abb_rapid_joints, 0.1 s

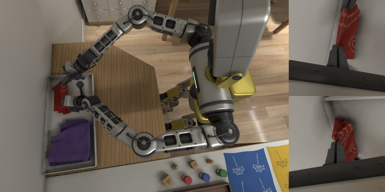R joints 95 22 -120 61 -99 17 -44, 720 -110 905, 74 34 -59, -61 -3 -79, 3. L joints 86 8 -101 55 51 -36 -23, 714 0 906, 77 -25 -59, -61 -4 -79, 3. Torso joints 358. Base. Camera 397 251 1688, -11 -31 -94, -99 8 8
T_ROB_R: MoveAbsJ [95.2,21.7,-119.9,60.8,-99.2,16.7,-44.3], vmax, fine, tool0;
T_ROB_R: g_MoveTo 2.8;
T_ROB_L: MoveAbsJ [85.9,8.1,-100.8,55.0,51.0,-35.7,-22.7], vmax, fine, tool0;
T_ROB_L: g_MoveTo 2.9;
Set_torso [357.8];
Set_base [0.0,0.0,0.0];

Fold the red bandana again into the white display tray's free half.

T_ROB_R: MoveAbsJ [95.5,22.0,-119.7,61.7,-92.1,20.2,-49.9], vmax, fine, tool0;
T_ROB_R: g_MoveTo 2.9;
T_ROB_L: MoveAbsJ [86.0,8.6,-100.4,56.1,56.5,-38.3,-26.1], vmax, fine, tool0;
T_ROB_L: g_MoveTo 1.7;
Set_torso [357.0];
